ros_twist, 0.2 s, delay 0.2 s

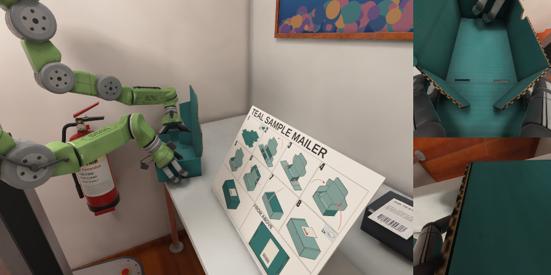R 462 17 13, 56 -5 -83, 9 100 0, 5, tips 18 -14 129, 18 7 126, -18 6 127, -18 -15 127. L 466 252 22, -6 -70 -71, -100 9 0, 126, tips 18 87 138, 18 -90 137, -18 -85 140, -18 85 141. Base. Camera 375 -710 490, 22 88 -42, 96 -27 -7

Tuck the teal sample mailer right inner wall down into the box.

right_twist: {linear: {x: 0.000, y: 0.000, z: 0.000}, angular: {x: 0.00, y: 0.00, z: 0.00}}
right_gripper: {position: 0.000}
right_thumb: {thumb_x: 0.000, thumb_y: 0.000, thumb_z: 0.000}
right_index: {index_x: 0.000, index_y: 0.000, index_z: 0.000}
right_middle: {middle_x: 0.000, middle_y: 0.000, middle_z: 0.000}
right_ring: {ring_x: 0.000, ring_y: 0.005, ring_z: -0.004}
left_twist: {linear: {x: 0.001, y: 0.055, z: 0.031}, angular: {x: 0.28, y: 0.00, z: 0.01}}
left_gripper: {position: 0.126}
left_thumb: {thumb_x: 0.000, thumb_y: 0.015, thumb_z: -0.017}
left_index: {index_x: 0.000, index_y: -0.013, index_z: -0.008}
left_middle: {middle_x: 0.000, middle_y: -0.027, middle_z: -0.021}
left_ring: {ring_x: 0.000, ring_y: 0.039, ring_z: -0.027}
cmd_vel: {linear: {x: 0.000, y: 0.000}, angular: {z: 0.00}}
